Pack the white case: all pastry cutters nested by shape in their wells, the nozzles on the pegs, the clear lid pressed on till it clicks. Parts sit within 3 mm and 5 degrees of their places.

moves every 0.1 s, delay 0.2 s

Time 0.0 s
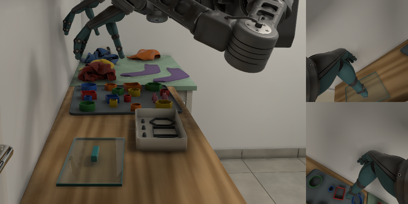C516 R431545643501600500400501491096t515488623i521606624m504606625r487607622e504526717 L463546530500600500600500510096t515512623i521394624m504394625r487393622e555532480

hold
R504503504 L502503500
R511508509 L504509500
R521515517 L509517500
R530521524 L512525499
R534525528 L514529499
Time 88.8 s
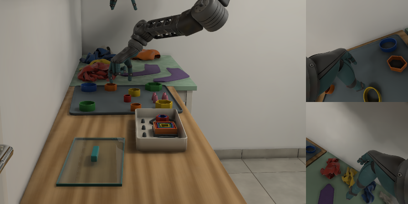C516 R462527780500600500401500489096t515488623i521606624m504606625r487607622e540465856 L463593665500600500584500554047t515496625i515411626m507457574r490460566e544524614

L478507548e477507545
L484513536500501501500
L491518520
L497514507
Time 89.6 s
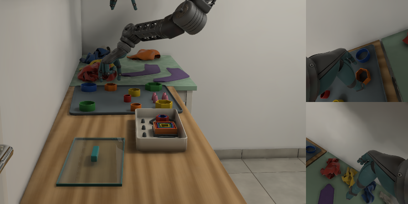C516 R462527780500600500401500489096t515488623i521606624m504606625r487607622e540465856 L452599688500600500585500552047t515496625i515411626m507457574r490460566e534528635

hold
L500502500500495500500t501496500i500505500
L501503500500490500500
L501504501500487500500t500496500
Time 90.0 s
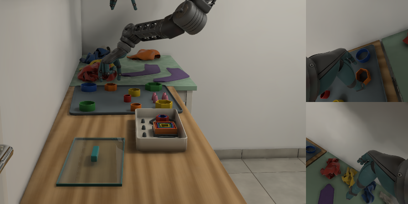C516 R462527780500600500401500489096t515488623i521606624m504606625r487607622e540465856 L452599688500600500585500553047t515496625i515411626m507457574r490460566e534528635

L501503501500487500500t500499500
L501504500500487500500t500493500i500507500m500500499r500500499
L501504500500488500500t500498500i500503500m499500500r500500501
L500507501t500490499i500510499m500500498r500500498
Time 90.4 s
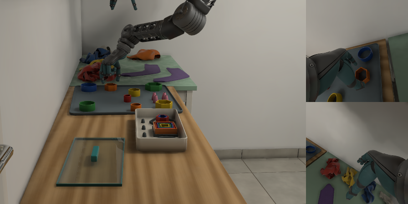C516 R462527780500600500401500489096t515488623i521606624m504606625r487607622e540465856 L453601688500600500575500567040t515492625i515416626m507457574r490460566e534529640

L500511500500497500500t500502500i500496500m500500501r500500501
L500511500
L500509500
L500505500i500498500
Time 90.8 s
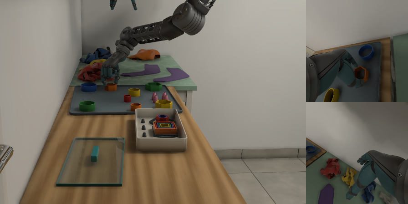C516 R462527780500600500401500489096t515488623i521606624m504606625r487607622e540465856 L453605688500600500568500573035t515488625i515418626m506457574r490460566e533530645

hold
hold
hold
Lt500495500i500505500
hold
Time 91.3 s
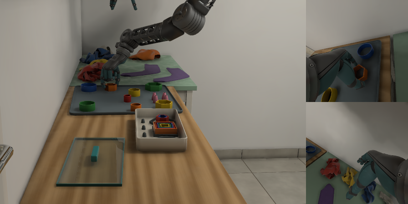C516 R462527780500600500401500489096t515488623i521606624m504606625r487607622e540465856 L453606688500600500568500573038t515490625i515416626m506457574r490460566e533530646

Li500505500
Lt500496500i500505500
Li500505500
Lt500496500i500505500
Lt500497499
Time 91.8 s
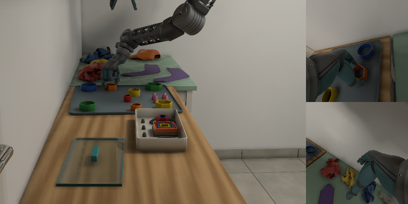C516 R462527780500600500401500489096t515488623i521606624m504606625r487607622e540465856 L453606688500600500568500573029t515484625i515423626m506457574r490460566e533530646

Lt501490498i501510498m500500497r500500498
Lt501483497i502517496r500500497
Lt501482497i502518496m500500497
L500498500t501480496i502519496m500500497r500500497
L500489500m500500497r500500497e497497494
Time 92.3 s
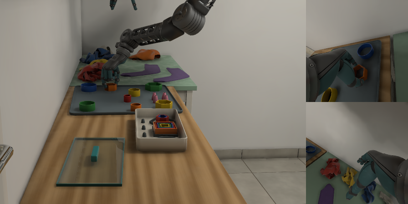C516 R462527780500600500401500489096t515488623i521606624m504606625r487607622e540465856 L453606688500600500568500573027t515483624i515425625m506456572r490460565e533530646

L501477498m500500497
L504468488500501500500m500500497r500500497
L511468475500502500500
L518479461499503500500m500500497r500499497
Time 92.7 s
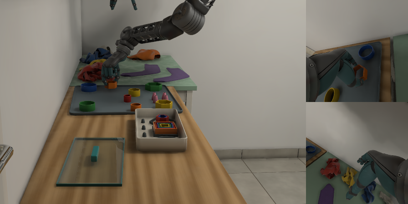C516 R462527780500600500401500489096t515488623i521606624m504606625r487607622e540465856 L453602688500600500568500573027t515483624i515426625m506456569r490460561e533529643

L522492453499503499500
L524500449500503499500m500500497r500499498e525492450
L524501449e525488450
L523500448500503500500
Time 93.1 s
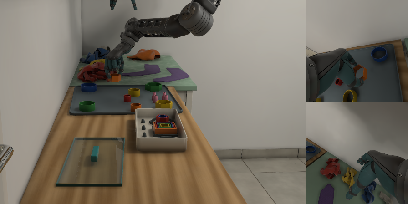C516 R462527780500600500401500489096t515488623i521606624m504606625r487607622e540465856 L459592674500600500571500571027t515483624i515426625m506456565r490459558e540529627

L523500449500503500500m500499499r500499499
L524500449500503499500
L524501449500503499500
L523501449e525470461
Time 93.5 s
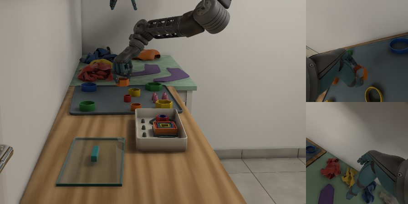C516 R462527780500600500401500489096t515488623i521606624m504606625r487607622e540465856 L471592651500600500574500567027t515483624i515426625m506456563r490458556e555521604

L523501449500503500500
L523500449
L524500449500503500500
L524500449500503500500
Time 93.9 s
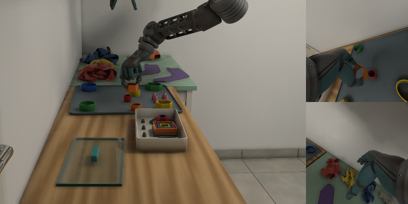C516 R462527780500600500401500489096t515488623i521606624m504606625r487607622e540465856 L481593631500600500577500564027t515483624i515426625m506455563r490457556e566508589

L524500448501503499500
L524500448501503499500
L523500448
L523500449500503500500
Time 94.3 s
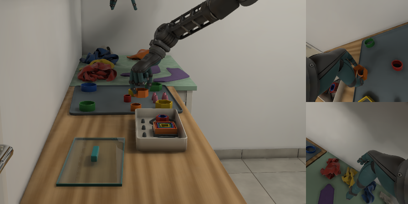C516 R462527780500600500401500489096t515488623i521606624m504606625r487607622e540465856 L491593610500600500579499561027t515483624i515426625m506455563r490457556e574492579

L523501449500503500500
L524501449500503500500
L523503451500502500500
L518506463500502500500
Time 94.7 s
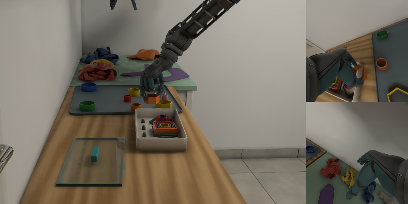C516 R462527780500600500401500489096t515488623i521606624m504606625r487607622e540465856 L500593592500600500581500558027t515483624i515426625m506455563r490457556e577480575

L511508476
L505507490
hold
hold
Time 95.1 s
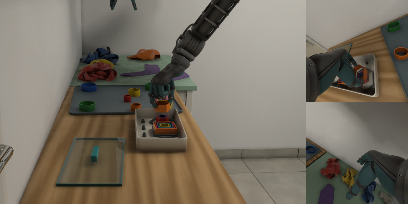C516 R462527780500600500401500489096t515488623i521606624m504606625r487607622e540465856 L507595577500600500583500556027t515483624i515426625m506455563r490457556e579473574

hold
hold
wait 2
L500503500
L499507499
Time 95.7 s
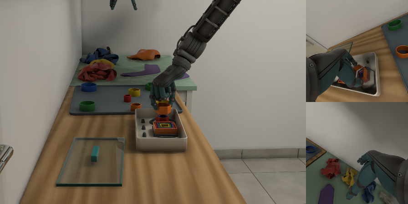C516 R462527780500600500401500489096t515488623i521606624m504606625r487607622e540465856 L508595576500600500583500556027t515483624i515426625m506455563r490457556e579474574

L500515500500501500500
L500520500
L501520501
L500515500
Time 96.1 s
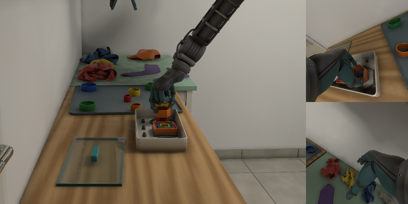C516 R462527780500600500401500489096t515488623i521606624m504606625r487607622e540465856 L508600576500600500583500555027t515483624i515426625m506455563r490457556e579476575

L499510499
L499507499
L500503500
hold
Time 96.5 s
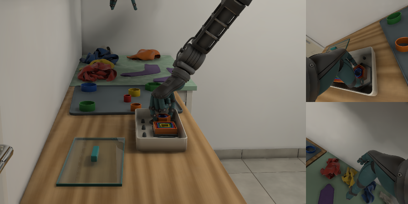C516 R462527780500600500401500489096t515488623i521606624m504606625r487607622e540465856 L508606576500600500583500555027t515483624i515426625m506455563r490457556e579483576

hold
Lt502485498i502514497
Lt500495500i500505500
L500500500t500501500i500499500
Lt500503500i500497500
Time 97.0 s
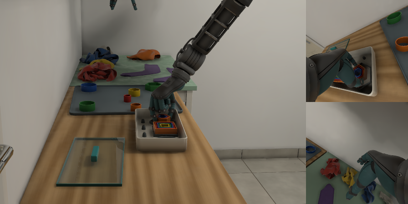C516 R462527780500600500401500489096t515488623i521606624m504606625r487607622e540465856 L508606576500600500583500555027t515483624i515426625m506455563r490457556e579483576

L500499500t500504500i500495500
L500497500t500511500i500487500m500501505r500501504
L500487500t500508500i500489500m500502507r500501505
L501477503i500494500m500501509r500501505
L501470516500498500500t500501500m500500506r500501505
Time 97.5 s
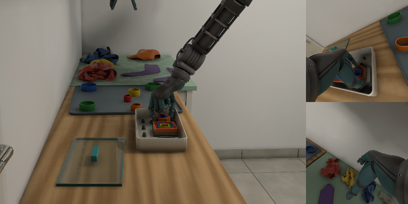C516 R462527780500600500401500489096t515488623i521606624m504606625r487607622e540465856 L508605576500600500583500555040t515491624i515416626m506456565r490458558e579482576

L502472532500496500500m500499504r500501505
L504482547500495500500
L505493554500495500500
L505499558500495500500m500500501e498523505
